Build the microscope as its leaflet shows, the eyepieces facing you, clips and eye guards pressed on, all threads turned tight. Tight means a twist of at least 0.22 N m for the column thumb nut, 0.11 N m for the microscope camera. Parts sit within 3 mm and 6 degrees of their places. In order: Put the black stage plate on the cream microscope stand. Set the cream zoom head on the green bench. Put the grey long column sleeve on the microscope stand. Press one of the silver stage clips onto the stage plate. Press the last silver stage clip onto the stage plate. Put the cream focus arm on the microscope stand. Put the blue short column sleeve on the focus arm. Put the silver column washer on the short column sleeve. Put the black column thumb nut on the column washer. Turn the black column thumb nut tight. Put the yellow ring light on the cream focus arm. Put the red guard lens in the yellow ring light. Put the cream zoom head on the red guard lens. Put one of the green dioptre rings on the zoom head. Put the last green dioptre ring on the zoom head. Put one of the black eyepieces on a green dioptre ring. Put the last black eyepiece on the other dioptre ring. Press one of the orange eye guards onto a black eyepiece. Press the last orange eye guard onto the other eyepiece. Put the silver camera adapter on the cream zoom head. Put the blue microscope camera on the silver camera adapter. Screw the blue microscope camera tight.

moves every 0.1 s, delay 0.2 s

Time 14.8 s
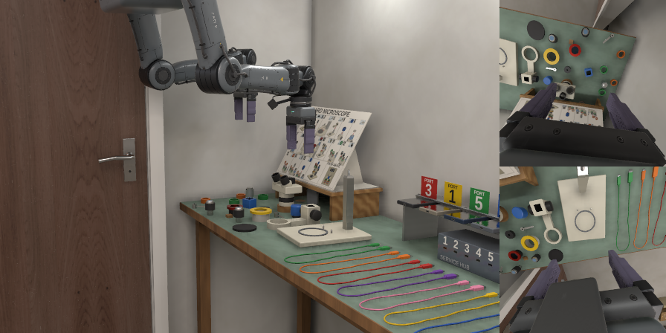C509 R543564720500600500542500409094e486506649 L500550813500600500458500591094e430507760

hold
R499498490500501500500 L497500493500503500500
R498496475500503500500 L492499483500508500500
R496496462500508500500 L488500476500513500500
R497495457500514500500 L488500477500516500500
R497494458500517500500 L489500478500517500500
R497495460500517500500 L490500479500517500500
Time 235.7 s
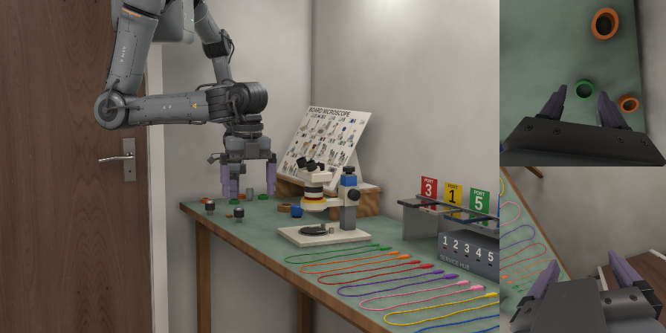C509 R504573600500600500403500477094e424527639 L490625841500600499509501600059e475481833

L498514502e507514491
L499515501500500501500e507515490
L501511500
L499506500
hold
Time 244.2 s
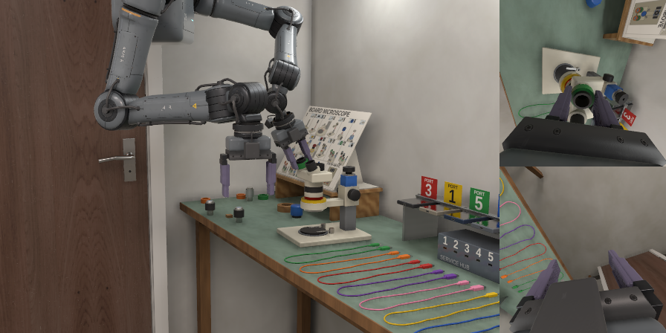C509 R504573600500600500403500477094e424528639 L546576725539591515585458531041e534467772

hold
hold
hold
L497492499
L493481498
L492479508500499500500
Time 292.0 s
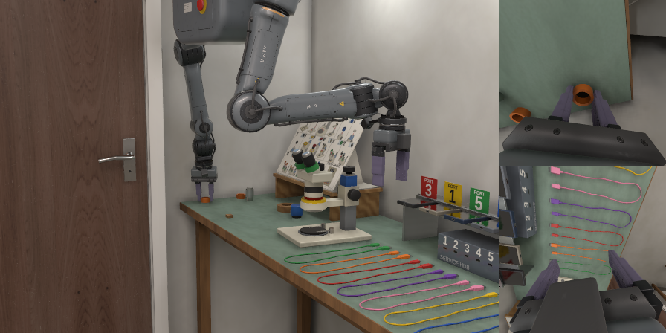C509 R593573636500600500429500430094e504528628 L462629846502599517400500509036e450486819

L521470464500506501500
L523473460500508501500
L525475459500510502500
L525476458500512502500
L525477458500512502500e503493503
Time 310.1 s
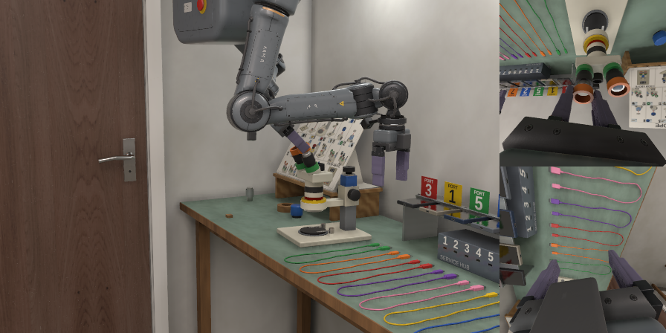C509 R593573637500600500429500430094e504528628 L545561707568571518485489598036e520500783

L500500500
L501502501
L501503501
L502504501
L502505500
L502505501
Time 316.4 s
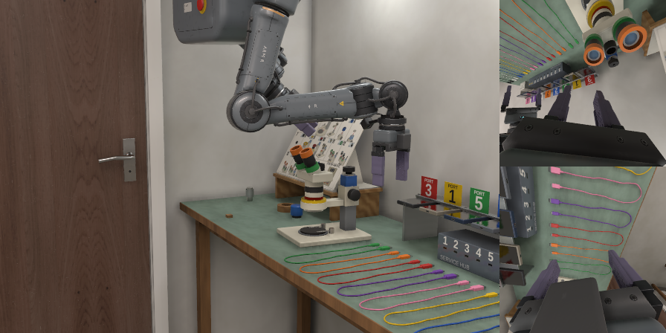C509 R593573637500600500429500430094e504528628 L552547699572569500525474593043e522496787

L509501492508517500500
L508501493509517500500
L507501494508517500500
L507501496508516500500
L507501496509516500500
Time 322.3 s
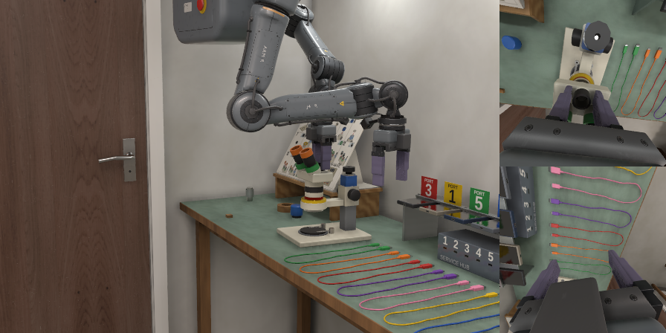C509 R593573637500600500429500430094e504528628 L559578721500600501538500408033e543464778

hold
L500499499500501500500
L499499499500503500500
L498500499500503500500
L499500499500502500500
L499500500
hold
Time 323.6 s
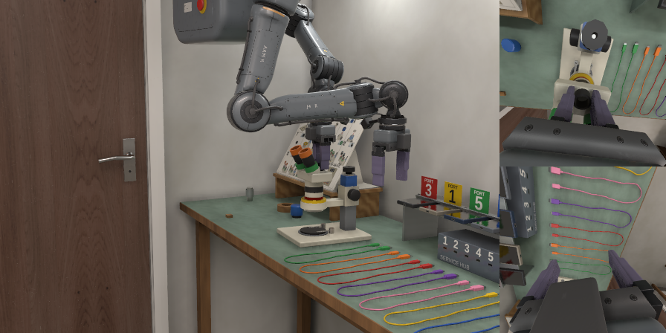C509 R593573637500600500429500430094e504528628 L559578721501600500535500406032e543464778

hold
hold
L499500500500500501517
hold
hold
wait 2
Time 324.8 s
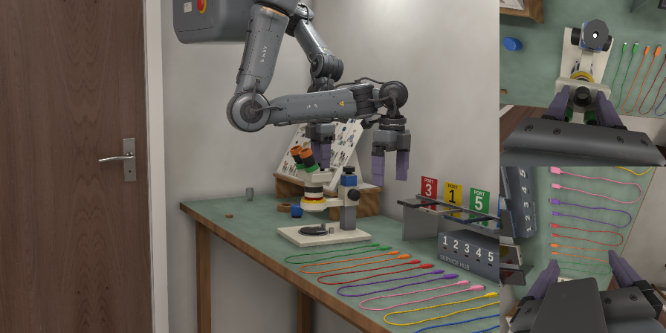C509 R593573637500600500429500430094e504528628 L559575721500600500536500407049e543463779

L494489541500492500500
L493500545500486500500
L493507543500482500500
L493509539500482500500
L494509536500481500500
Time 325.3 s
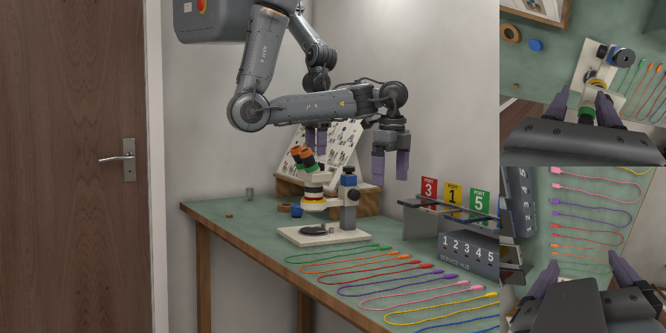C509 R593573637500600500429500430094e504528628 L556569739501600500551500414049e537455793

L495509534500481500500
L495510534500481500500
L494510534500481500500e479502519
L493510534500481500500e475506520
L493509534500482500500e469513521
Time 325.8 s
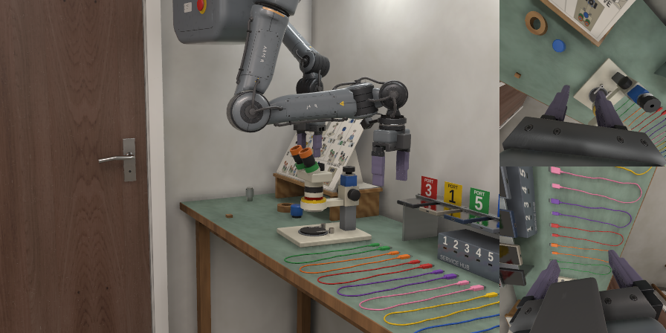C509 R593573637500600500429500430094e504528628 L553575759500600500578500438049e524458807

L491510534500481500500
L490510533500481500500
L490510532500481500500
L490509532500481500500
L489510532500482500500
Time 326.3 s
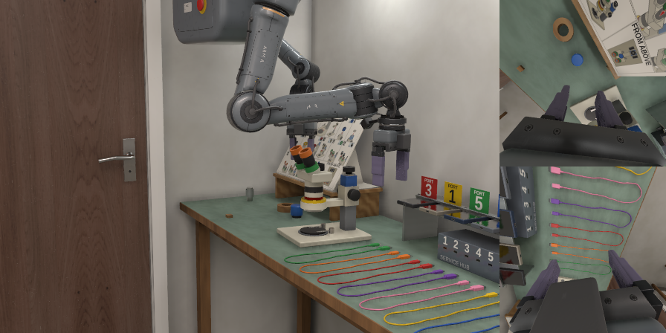C509 R593573637500600500429500430094e504528628 L548580778500600500595500470049e509463818

L488510532500482500500
L487510532500481500500e478500509
L486510532500481500500e479499508
L485510532500481500500
L485510531500481500500
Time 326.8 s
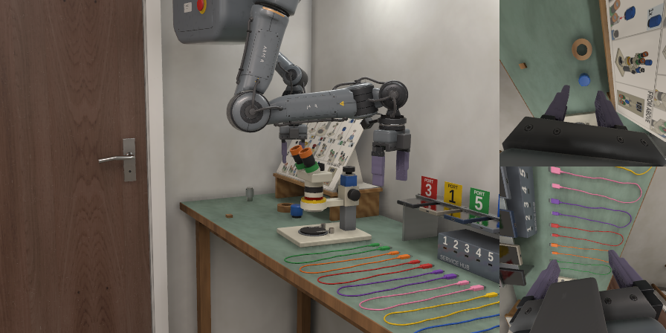C509 R593573637500600500429500430094e504528628 L542586796500600500600500506049e496465823

L485509530500482500500
L483509530500482500500
L483510530500481500500
L482510529500481500500
L482509529500481500500
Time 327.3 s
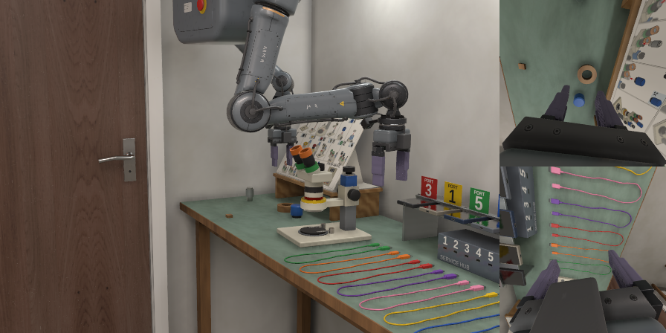C509 R593573637500600500429500430094e504528628 L533591813500600500591500541049e485466826

L480510529500481500500e486500502
L481510528500481500500
L480509528500481500500
L480510527500482500500
L479511528501482500500
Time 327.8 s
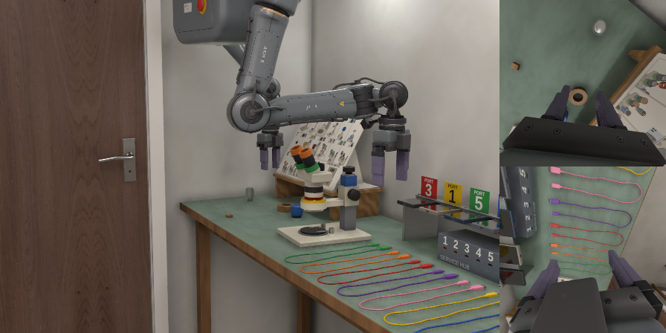C509 R593573637500600500429500430094e504528628 L522596829500600500570500572049e477468827

L479513529501482500500
L476516533500482500500
L476520532500485500500
L479523528500490500500
L486524519500495500500
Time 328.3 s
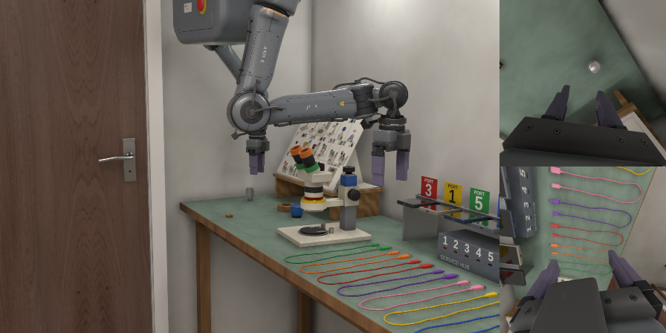C509 R593573637500600500429500430094e504528628 L510604846500600500541500591049e471472826

L494523509
L499517502
hold
hold
L500500501
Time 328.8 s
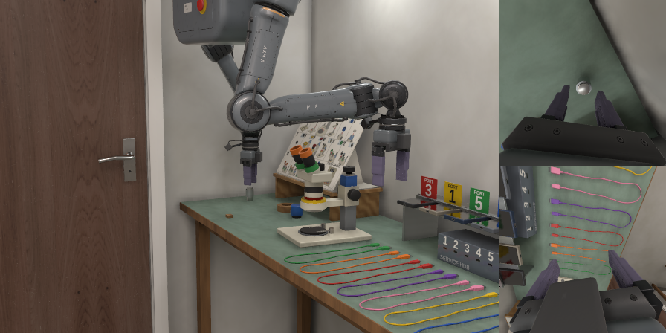C509 R593573636500600500429500430094e504528628 L505615853500600499535501594049e475483822

hold
hold
L499511501
L498523502500499499500
L499525499
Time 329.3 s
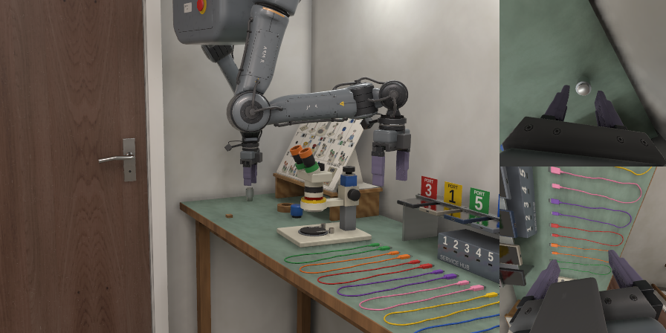C509 R593573637500600500429500430094e504528628 L505616853500600500535500594049e475483822

L499520500
L500510501
L500503500
hold
L500500500
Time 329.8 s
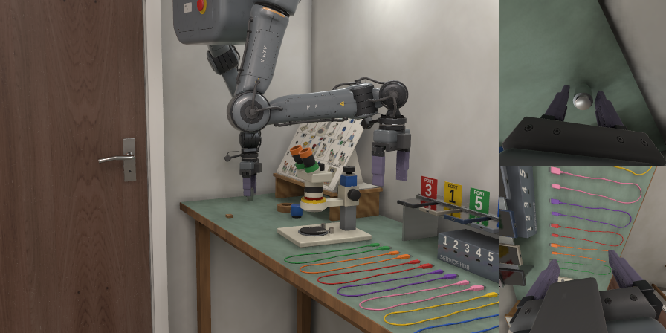C509 R593573636500600500429500430094e504528628 L504625853501600500534500594049e481494815

L500500500500500500460
L500500500500500500460
L500500500500500500460
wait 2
L500500500500500500461
hold
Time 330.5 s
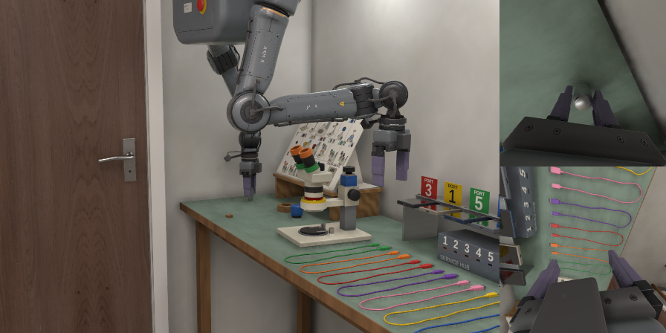C509 R593573637500600500429500430094e504528628 L504626853501600500534500594032e481494815

hold
L500498500
L501488499
L503476497500501500500e490471519
L511469488500503500500
L519469476500505500500
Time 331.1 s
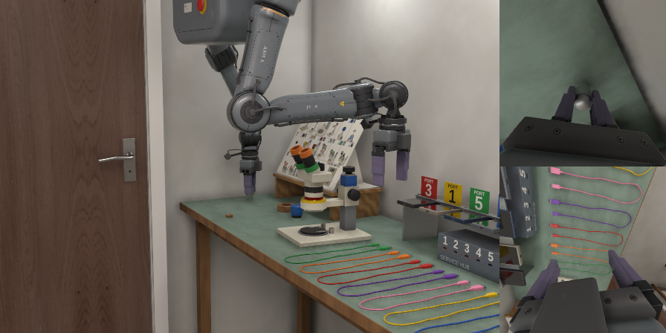C509 R593573636500600500429500430094e504528628 L505622853501600500535500594031e479491817

L525472466500509501500
L527475463500513501500
L529477462499516500500
L529479461499517500500
L529480460500518500500e514489502
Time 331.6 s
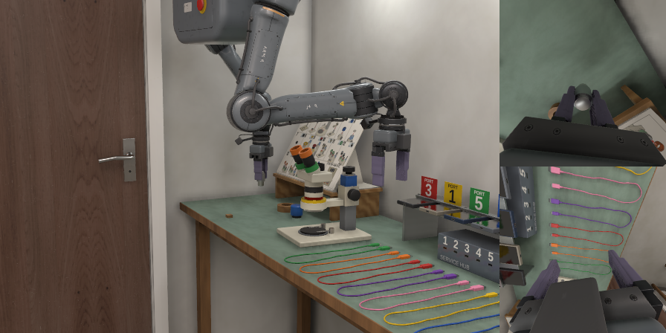C509 R593573637500600500429500430094e504528628 L516606837500600501550499587031e475476825

L528481459500518500500e518490501
L527480459500518500500e520493499
L526480459500518500500e519493498
L525480457500518500500e522494497
L523481456500518500500e523495496
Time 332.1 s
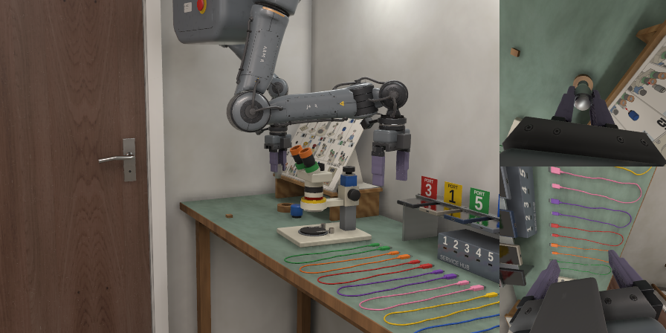C509 R593573637500600500429500430094e504528628 L532595815500600501576499564031e482470826

L521480456500518500500e525495494
L520480456500518500500e528494492
L519480455500518500500
L517480454499518500500
L515480454500518501500
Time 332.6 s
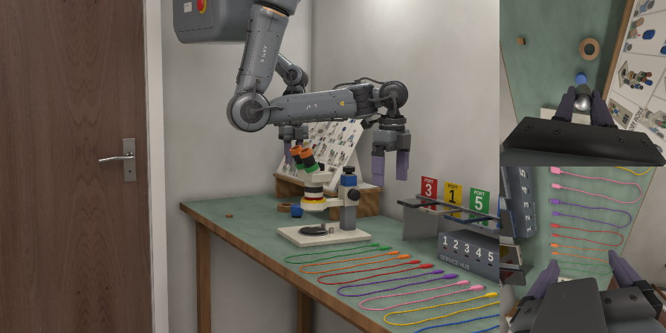C509 R593573637500600500429500430094e504528628 L544584790501600501594499534031e496466823

L514480453500518501500
L513480452500518500500e534492482
L510480452500518500500
L509480452500518500500
L508480451500518500500
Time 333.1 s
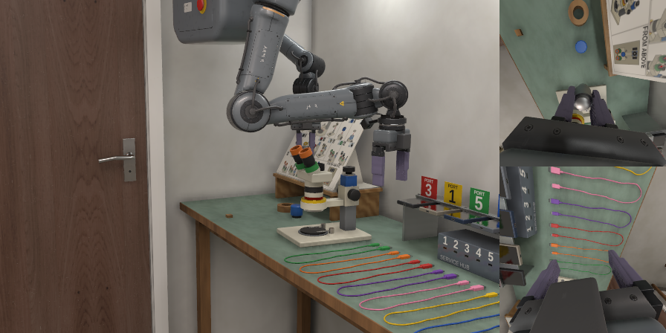C509 R593573637500600500429500430094e504528628 L552573764501600501600499500031e513464815

L507481451500518500500
L507483451500517500500
L506485451500514500500e531494465
L506488453500511500500
L506497461500507501500
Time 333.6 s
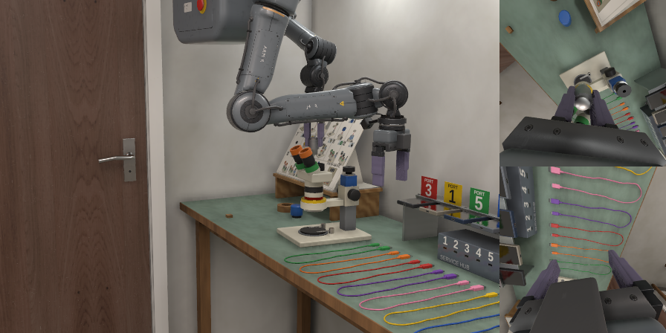C509 R593573637500600500429500430094e504528628 L556563737501600501594499467031e531461800

L504506470
L502512483
L501514495
L500509500
L500503501500500499500
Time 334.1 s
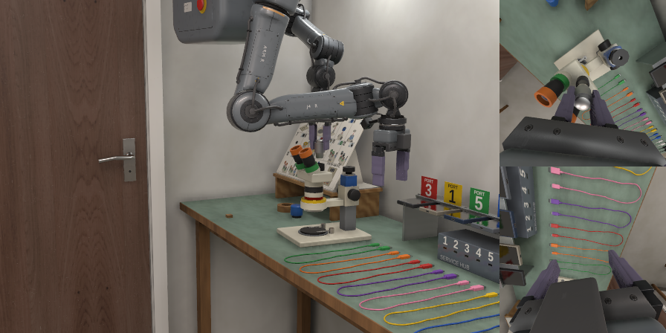C509 R593573636500600500429500430094e504528628 L558564720500600501591500459031e541463784

hold
hold
hold
L500501500499500501500
L500503500
L500504500
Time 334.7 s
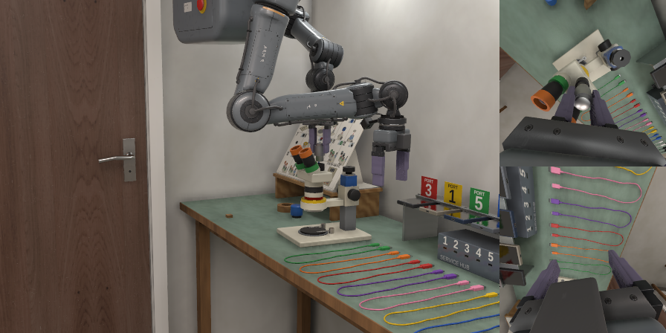C509 R593573637500600500429500430094e504528628 L558566721501600501591499459031e541465784

L500504500
L500503500
L500503500
L500504500
L500504500
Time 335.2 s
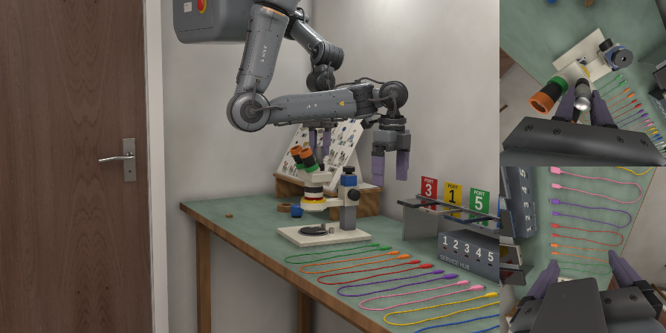C509 R593573637500600500429500430094e504528628 L558568721500600500591500459031e540466784

L500504500
L500505500
L500505500
L500504500
L500504500
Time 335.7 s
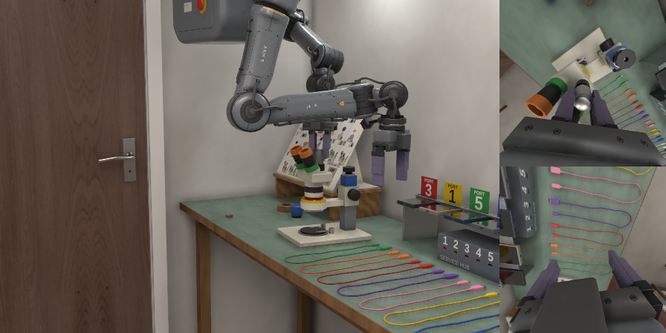C509 R593573637500600500429500430094e504528628 L558570721500600500591500459031e540468784

L500504500
hold
hold
L500501500500500500512
hold
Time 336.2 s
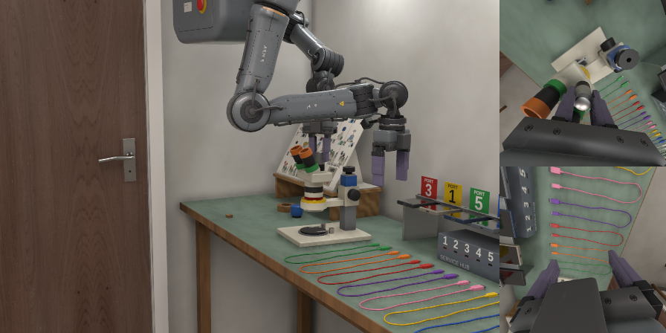C509 R593573637500600500429500430094e504528628 L558572721500600500591500459031e540469783

hold
hold
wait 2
L500498500
L500488500
L500477501
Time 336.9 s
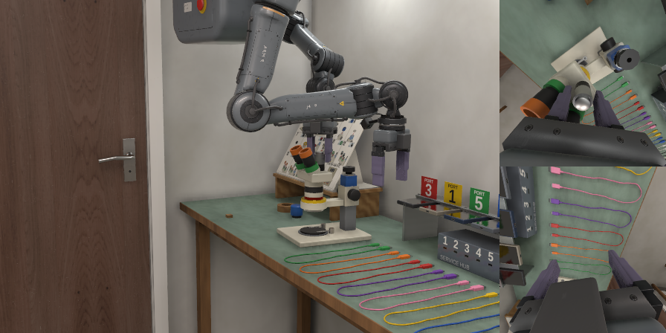C509 R593573637500600500429500430094e504528628 L558573721500600500591500459043e540469783

L500474501e503481504
L500476500
L500485499
hold
hold
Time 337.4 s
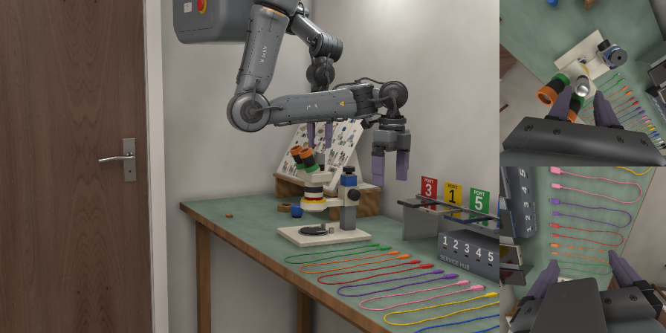C509 R593573637500600500429500430094e504528628 L558561721500600500591500459043e541462785

hold
L497503516500499500518
L494507532500498500500
L493517540500496500500
L493528539500494500500
L492533539500493500500
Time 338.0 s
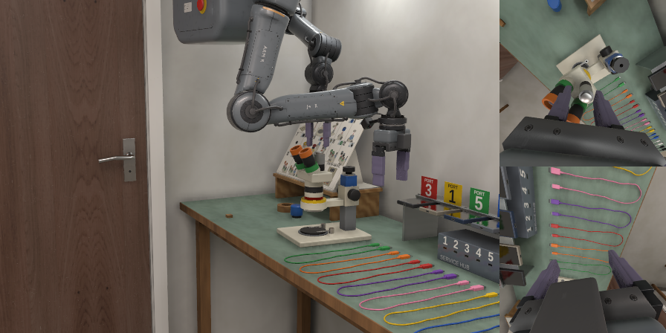C509 R593573637500600500429500430094e504528628 L557562728500600500592500460043e537461791

L493534539500494500500
L493535538500494500500e478512519
L493535538500493500500e479513515
L493535538500493500500e479513514
L493535538500494500500e481513511
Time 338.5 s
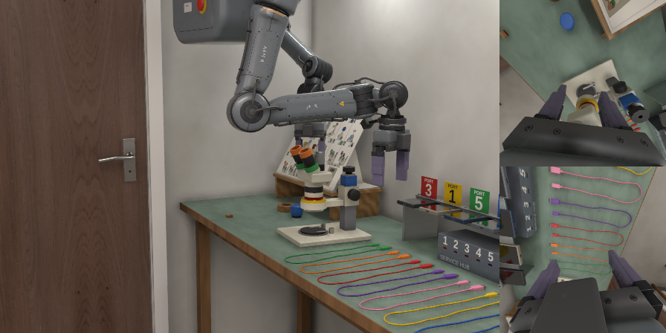C509 R593573637500600500429500430094e504528628 L553580749500600500596500471061e525469804

L493535537500494499500
L493535537500493499500
L493535537500493500500
L494533536500494500500e481520503
L495530532500496500500e483519501
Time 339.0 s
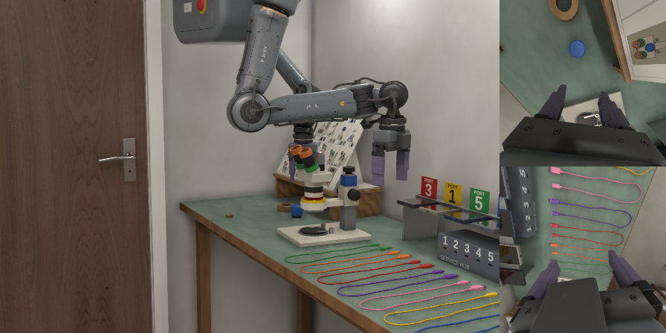C509 R593573637500600500429500430094e504528628 L549600770500600500599500484061e514477810

L494526527500497500500
L498521517
L499518508
L500511502
L500503500
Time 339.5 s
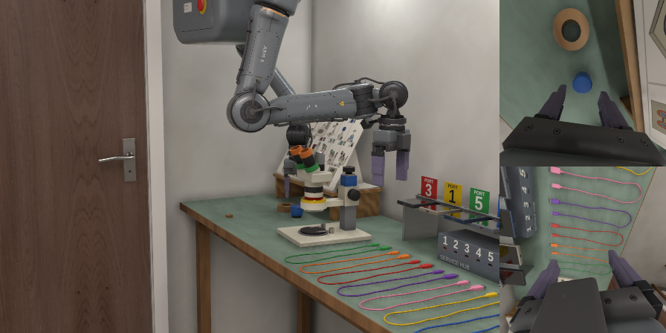C509 R593573637500600500429500430094e504528628 L546615786499600499600501491061e507486809

hold
hold
L500511500
L500522500501500499500
L499524499
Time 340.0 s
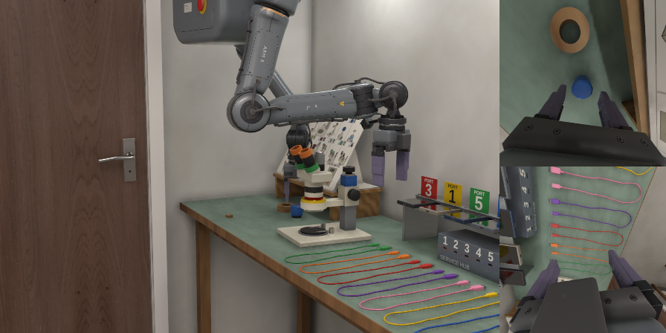C509 R593573637500600500429500430094e504528628 L546618787500600499600500491061e508488808

L500518500e497517488
L500510501e496511493
Le498504498
hold
hold
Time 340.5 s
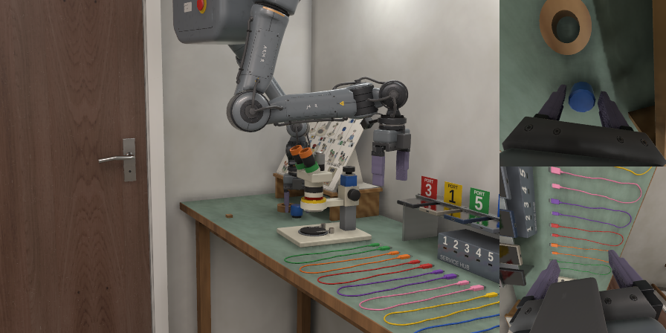C509 R593573637500600500429500430094e504528628 L546628787500600500600500491061e507496802

L500500500500500500460
L500500500500500500460
L500500499500500500460
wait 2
L500500500500500500460
L500500500500500500490
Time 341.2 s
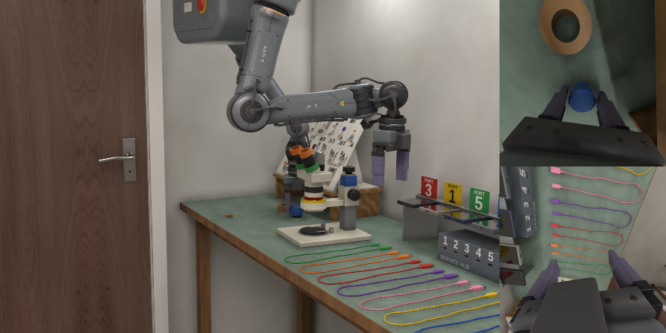C509 R593573637500600500429500430094e504528628 L546628787500600500600500491046e507496802

L500500500500500500490
L500498500500500500490
L500487500
L500473500
L501460500
L502453496
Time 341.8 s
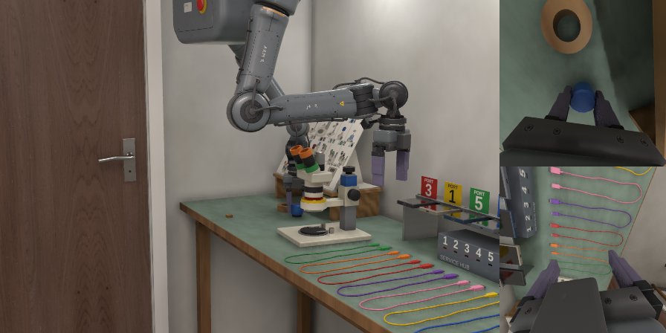C509 R593573636500600500429500430094e504528628 L546626786500600500600500491042e506494804

L502450491499501501500e497470520
L502449486499502501500e499470516
L504449481e502474511
L505451476500501500500
L505455471
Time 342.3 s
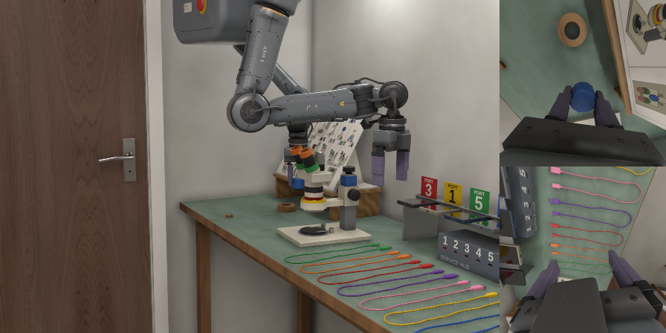C509 R593573637500600500429500430094e504528628 L546600783500600500599500489042e503479815

L506458466500501501500
L508463461500502501500
L508466458500502500500
L508470455e531491482
L508472454500501500500
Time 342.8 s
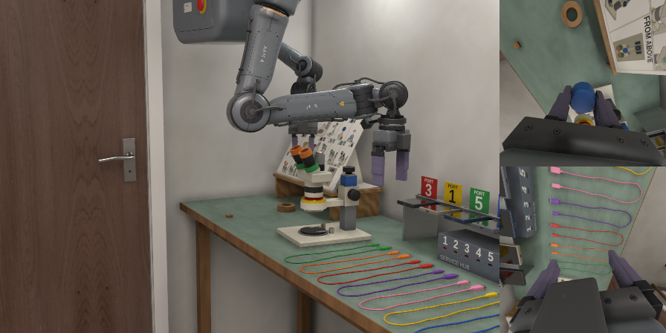C509 R593573637500600500429500430094e504528628 L550576766500600500599500487042e509470815

L510473453e538486472
L509475452500501501500e543473466
L508477453500502501500e540473463
L509480454e534477462
L507490459e528483462
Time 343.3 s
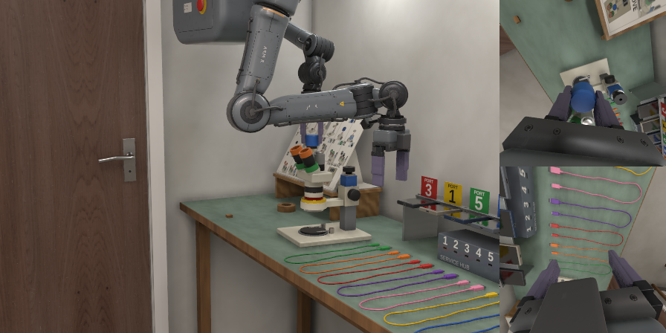C509 R593573637500600500429500430094e504528628 L554560740500600500599500485042e529461802

L506499467e519494470
L504508482e509505483
L501513494
L500509500
hold
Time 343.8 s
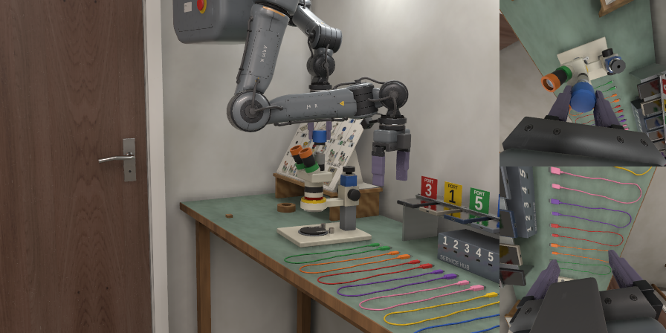C509 R593573636500600500429500430094e504528628 L558556721500600501599500484042e542455784

hold
L500500500
hold
L500502500
L500503500
L500504500
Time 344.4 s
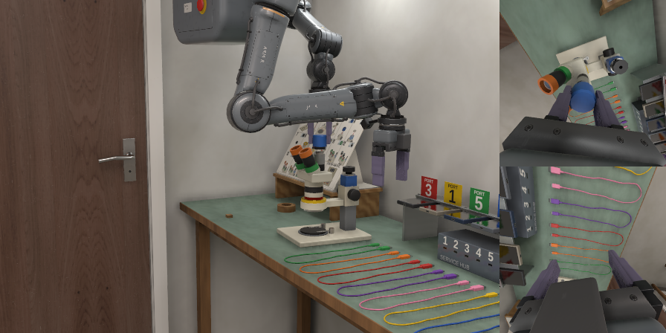C509 R593573637500600500429500430094e504528628 L558559721500600500599500484042e542457784

L500504500
L500503500
L500503500
L500503500
L500503500
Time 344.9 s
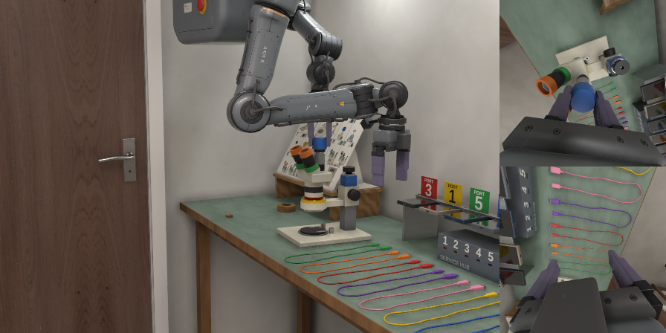C509 R593573637500600500429500430094e504528628 L558561721500600500599500484042e542459784

hold
L500500500
hold
hold
hold
hold
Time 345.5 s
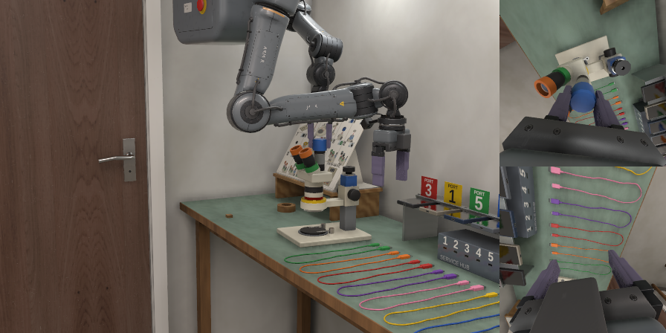C509 R593573637500600500429500430094e504528628 L558562721500600500599500484042e542459783

hold
R502500502500499499460
R515498509499494495460
R529496518499488491460
R535495523498485489460
R533494525498485488464
R532492526499486487500
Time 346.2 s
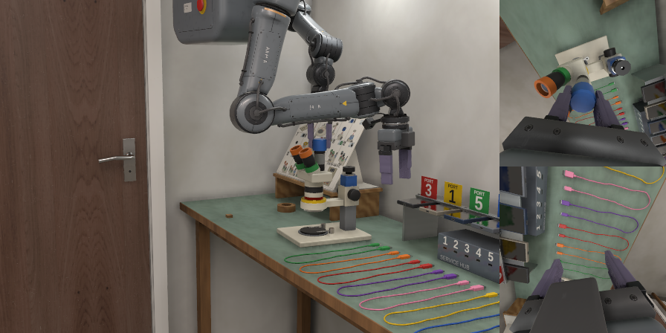C509 R599572641507600499436504423074e508529627 L558562721500600500599500484042e542459783

R531492528499486488500
R530491529499485488500
R529489529500485488500
R526488531500485488500
R525488532499486488500
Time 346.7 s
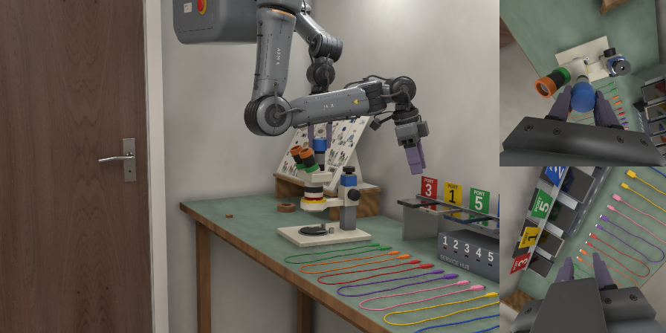C509 R617568655530595501462513409038e517530626 L558562721500600500599500484042e542459783

R523487533499486488500
R521486534500485488500
R519486535500485488500
R517486535500485488500
R515485535500485488500
